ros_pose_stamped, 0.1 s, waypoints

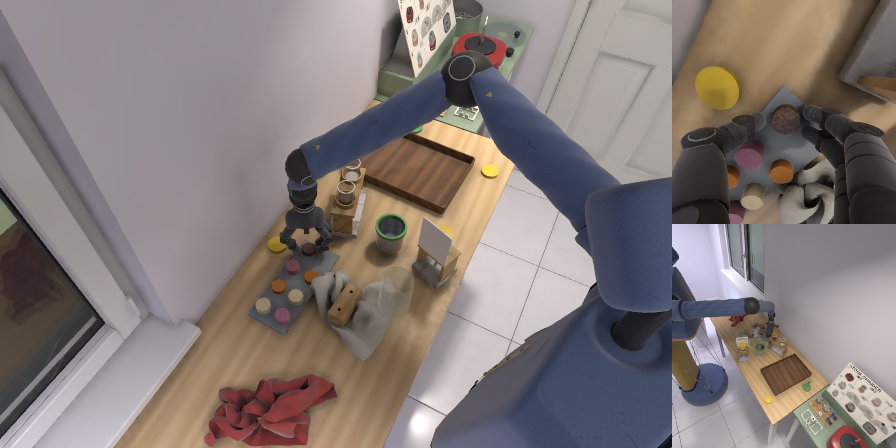R 817 51 35, -1 1 -100, -46 -89 0, 48, tips 0 -36 177, 15 34 178, -15 35 178. Base. Camera 27 481 1294, 51 -34 -79, -56 -83 0
pose: {position: {x: 0.8171, y: 0.0512, z: 0.0353}, orientation: {x: -0.972, y: 0.236, z: 0.005, w: 0.001}}
gripper: {position: 0.0480}
thumb: {thumb_x: 0.0000, thumb_y: -0.0359, thumb_z: 0.1767}
index: {index_x: 0.0152, index_y: 0.0345, index_z: 0.1782}
middle: {middle_x: -0.0152, middle_y: 0.0347, middle_z: 0.1784}
base: {forward: 0.0000, left: 0.0000, turn_left: 0.000}

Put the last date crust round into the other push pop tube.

pose: {position: {x: 0.8176, y: 0.0511, z: 0.0312}, orientation: {x: -0.973, y: 0.233, z: 0.003, w: 0.001}}
gripper: {position: 0.0482}
thumb: {thumb_x: 0.0000, thumb_y: -0.0360, thumb_z: 0.1767}
index: {index_x: 0.0152, index_y: 0.0346, index_z: 0.1781}
middle: {middle_x: -0.0152, middle_y: 0.0349, middle_z: 0.1783}
base: {forward: -0.0002, left: 0.0006, turn_left: -0.001}
